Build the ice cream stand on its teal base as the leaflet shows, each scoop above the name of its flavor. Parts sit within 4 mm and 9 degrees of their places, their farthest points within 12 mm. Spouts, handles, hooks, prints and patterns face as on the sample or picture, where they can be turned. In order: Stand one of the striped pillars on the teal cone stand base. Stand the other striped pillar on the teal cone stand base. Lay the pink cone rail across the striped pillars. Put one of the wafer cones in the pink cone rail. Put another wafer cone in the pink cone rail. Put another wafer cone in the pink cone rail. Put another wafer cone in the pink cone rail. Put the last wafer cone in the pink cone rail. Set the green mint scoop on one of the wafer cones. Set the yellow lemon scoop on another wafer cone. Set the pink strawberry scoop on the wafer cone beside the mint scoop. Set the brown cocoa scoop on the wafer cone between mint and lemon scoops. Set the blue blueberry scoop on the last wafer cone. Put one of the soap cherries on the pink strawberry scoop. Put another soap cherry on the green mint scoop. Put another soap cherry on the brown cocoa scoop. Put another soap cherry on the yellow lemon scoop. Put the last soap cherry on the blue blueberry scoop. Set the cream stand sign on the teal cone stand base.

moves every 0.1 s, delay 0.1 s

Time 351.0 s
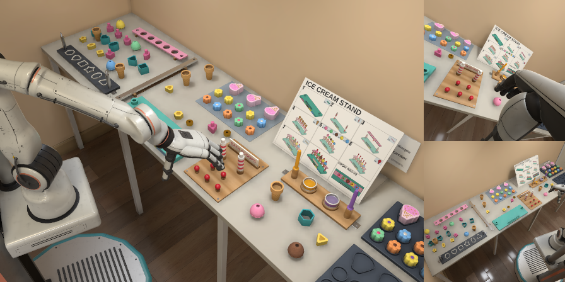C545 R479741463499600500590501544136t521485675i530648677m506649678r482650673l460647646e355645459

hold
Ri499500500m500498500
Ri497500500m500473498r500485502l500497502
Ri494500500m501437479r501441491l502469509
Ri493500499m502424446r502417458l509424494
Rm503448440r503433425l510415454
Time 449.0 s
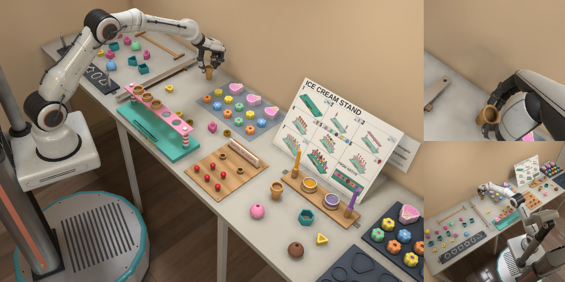C545 R493783662500600500575500566040t521531677i534593679m509591678r486557594l470555584e401679571

Rt500507499i499496499m500499499
Rt501513498i499494499m500498499r500500497l500501497
Rt501517497i499492499m500496498r500500496l501501496
Ri499492498m500494498r500500496
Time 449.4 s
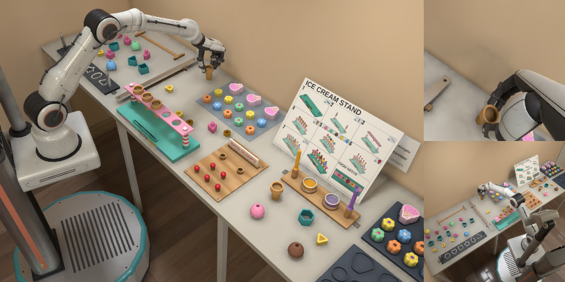C545 R493783662500600500575500566037t521533677i534593679m509591678r486558591l470556582e401679571

Rr500500496l501501496
R500494498m500494497r500500496
R500485498r500500496l501501497
R498472494r499501496l500501497
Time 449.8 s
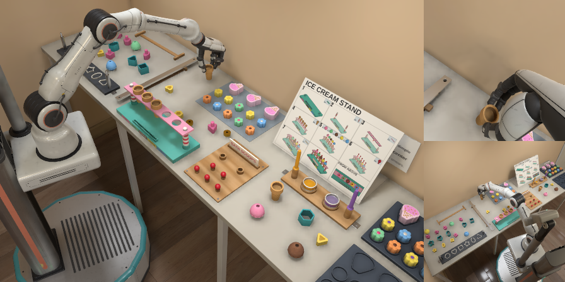C545 R493781662500600500575500566037t521533677i534592678m509590678r486557587l470557578e401678571

R494460487
R489457476500499500500r500501496l500501497
R485462466499498500500
R482471459499498501500r500501497l500501497
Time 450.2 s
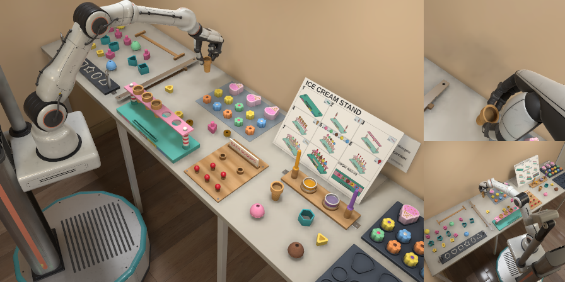C545 R490765655501600501575499567037t521533677i534592678m509590677r486558582l469558574e396669565

R480478455500498501500
R479484452500497501500r499502498
R479487450499497501500
R478489450499497501500
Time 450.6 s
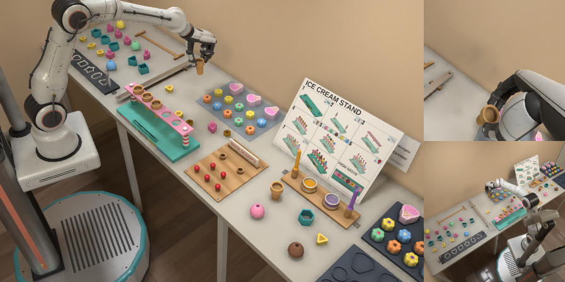C545 R481757635501600501572498569037t521533677i534592678m509590677r486560580l469559572e385657551

R478490450499497501500
R478491450
R478490449499498502500
R479490450499497502500
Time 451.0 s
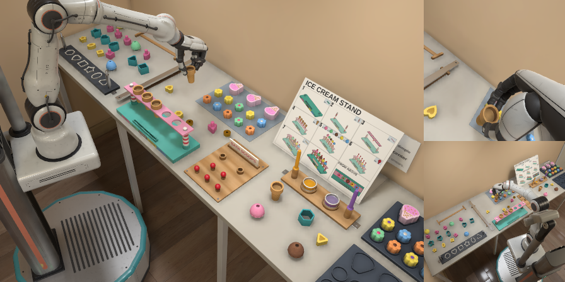C545 R472752614501600502570498571037t521533677i534592678m509590677r486560579l469559572e372649538

R479490450499497501500
R478491451498497501500
R478491450498497502500
R478492450499497502500
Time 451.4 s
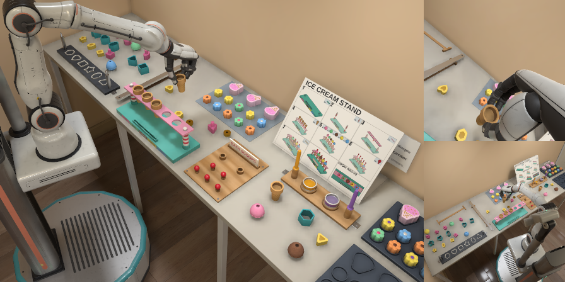C545 R463748592501600501567498574037t521533677i534592678m509590677r486560579l469559572e357645527

R478493450
R479496452499498501500
R480501453498497501500
R484506462
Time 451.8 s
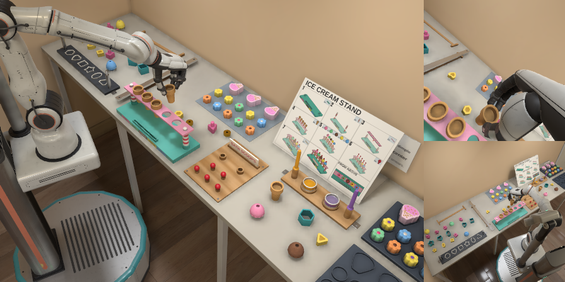C545 R453746571501600502564497577037t521533677i534592678m509590677r486560579l469559572e342645522

R490511476498499502500
R495512489
R499507496
hold
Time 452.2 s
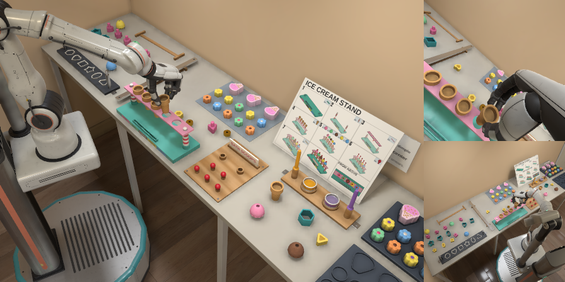C545 R450750562500600501563499578037t521533677i534592678m509590677r486560579l469559572e338645523

hold
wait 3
R500500500
hold
R499500500
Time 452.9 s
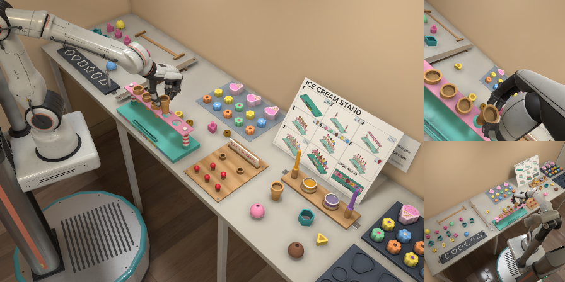C545 R450750562500600500563500578037t521533677i534592678m509590677r486560579l469559572e339645523

hold
hold
R503505500501499502500
R505512499501499503500t503515497m500495499r500501500
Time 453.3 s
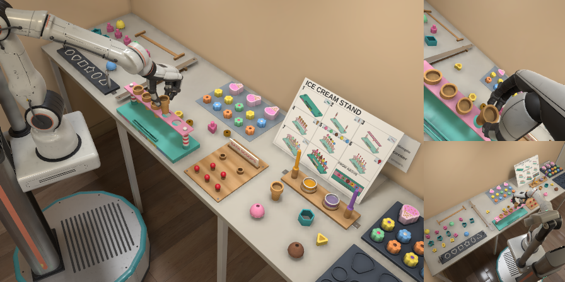C545 R450751562499600501562500578037t521533677i534592678m509590677r486560579l469559572e340645523

R504520499501500502500
R501523500
R500523500
R499520500
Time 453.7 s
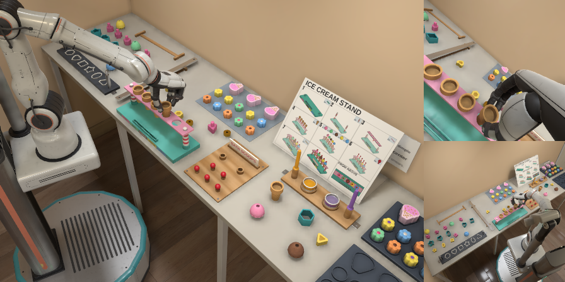C545 R451759562496600501562501578037t522534677i534593678m509590678r486561580l469559572e346645524

R499514499500500500500
R500508499
R500504500
hold
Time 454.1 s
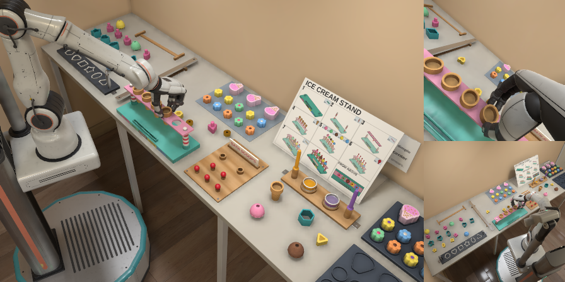C545 R451766562496600501562501578037t522534677i534593678m509590678r486561580l469559572e351645524

hold
hold
Rt500511498i499494499m499496499
Rt500504499i500498499m500499499
Rt500499500i500501500m500501500
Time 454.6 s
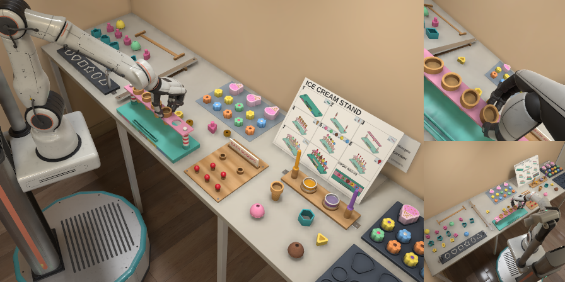C545 R451765562497600501562501578037t522534677i534593679m509591678r486561580l469559572e351645524

Rt500499500i500501500
Rt501498500i500502500m500502500
Rt500498500i500502500m500503500
Rt500495500i500507500m500507500r500499502l500499502
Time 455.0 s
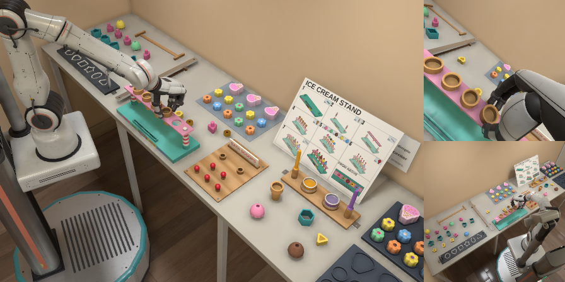C545 R451765562497600501562501578041t522531677i534595679m509592678r486561580l469559572e351645524

Rt500492500i500511500m500513500r500498506
Rt500488500i500515500m500517500r500498505l501497507
Rt500486499i500516499m500518499r500498509l501499504
Rl501498507
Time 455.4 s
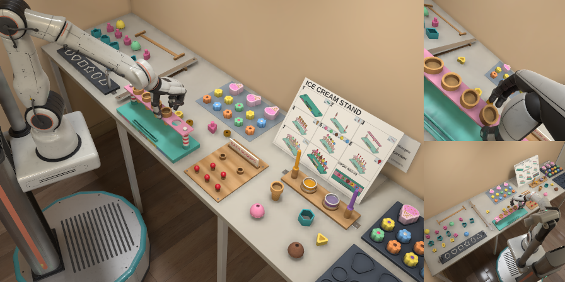C545 R451765562497600501562501578063t522523677i534607679m509606678r486559585l469557575e350645524

Rt500496500m500506500r500499507l501499506
Rr500500503l501499505
Rt500501500r500500502
R500498499t500501500l500500501
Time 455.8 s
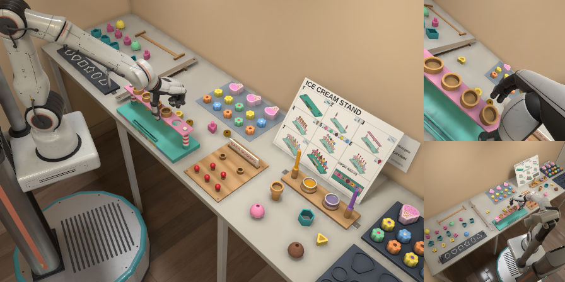C545 R451765562497600501562501578083t521514677i534618678m509618678r486557593l470555584e350645524

R500491499
R500483499500501500500
R505478495500502500500
R512479489500503500500
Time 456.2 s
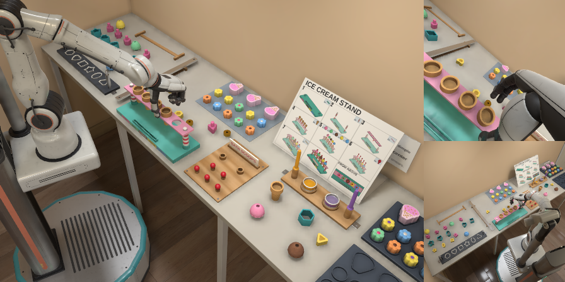C545 R451760562497600501563501578082t521515677i534618678m509618678r486557594l470555584e348645524

R525485479500506500500
R535493471500508500500
R540498466500509500500
R541501465499510500500
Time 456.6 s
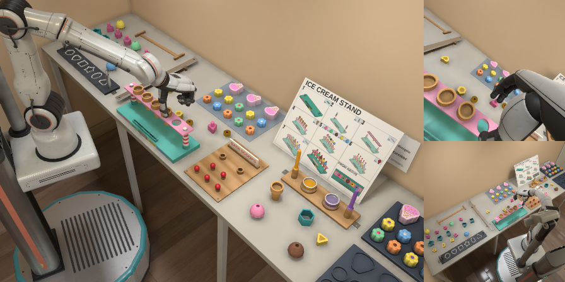C545 R466755550497600502571501570082t521515677i534618678m509618678r486557594l470555584e355645524

R541503465499510499500
R541505466499510499500
R540505467499510499500
R540504467499510498500
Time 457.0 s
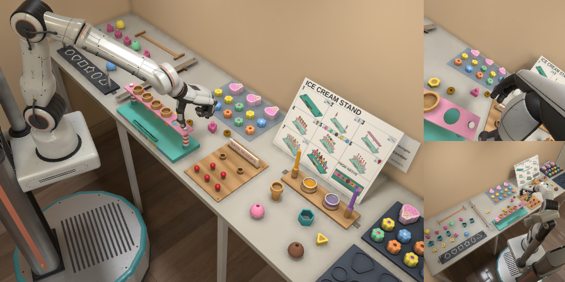C545 R482757537496600502580502560082t521515677i534618678m509618678r486557594l470555584e367646522

R539504467499510498500
R539505466499510498500
R540505467499510498500
R540504467499510498500
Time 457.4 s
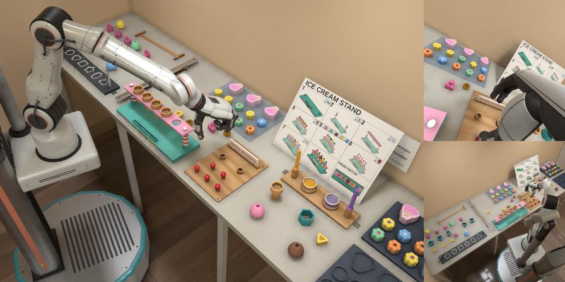C545 R500759522497600502588501547082t521515677i534618678m509618678r486557594l470555584e381650518

R540504467499510499500
R540504467499510498500
R540504468499510498500
R539503467499510498500
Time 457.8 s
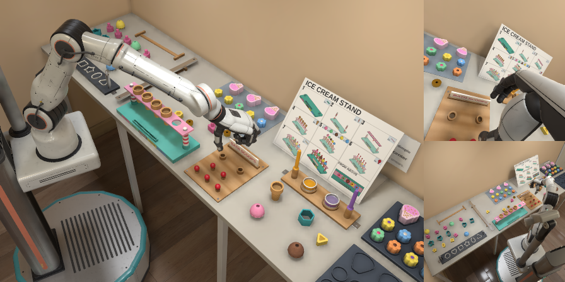C545 R518761508498600502594502533082t521515677i534618678m509618678r486557594l470555584e395658513

R540504467499510498500
R539504468498510498500
R540504467498510498500
R539505468499510498500
